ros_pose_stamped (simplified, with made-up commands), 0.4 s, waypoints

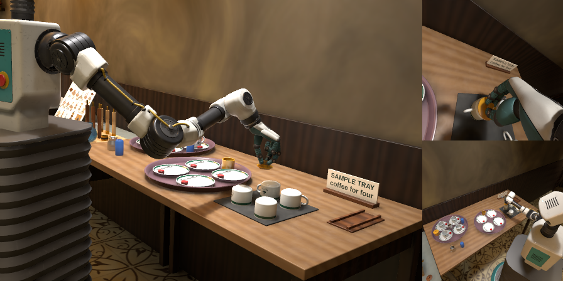R 481 -579 930, 0 0 -100, 65 -76 -1, 6, tips 15 36 124, 25 54 126, 6 58 125, -10 43 56, -22 41 51. Base. Camera -904 -1160 1320, 85 48 -22, 51 -86 5
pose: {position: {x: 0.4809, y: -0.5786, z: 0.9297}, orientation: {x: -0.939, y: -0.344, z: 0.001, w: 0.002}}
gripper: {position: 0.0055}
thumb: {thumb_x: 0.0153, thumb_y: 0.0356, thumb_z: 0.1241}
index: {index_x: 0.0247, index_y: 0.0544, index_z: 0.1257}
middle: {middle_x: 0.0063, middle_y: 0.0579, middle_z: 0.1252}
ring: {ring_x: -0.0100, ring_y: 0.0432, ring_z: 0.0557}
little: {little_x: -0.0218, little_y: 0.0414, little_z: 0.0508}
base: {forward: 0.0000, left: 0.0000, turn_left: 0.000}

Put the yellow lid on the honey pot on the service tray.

pose: {position: {x: 0.4811, y: -0.5783, z: 0.9298}, orientation: {x: -0.939, y: -0.344, z: 0.002, w: 0.002}}
gripper: {position: 0.0000}
thumb: {thumb_x: 0.0169, thumb_y: 0.0454, thumb_z: 0.1209}
index: {index_x: 0.0229, index_y: 0.0484, index_z: 0.1236}
middle: {middle_x: 0.0059, middle_y: 0.0524, middle_z: 0.1221}
ring: {ring_x: -0.0102, ring_y: 0.0435, ring_z: 0.0556}
little: {little_x: -0.0214, little_y: 0.0413, little_z: 0.0508}
base: {forward: -0.0080, left: -0.0121, turn_left: 0.097}
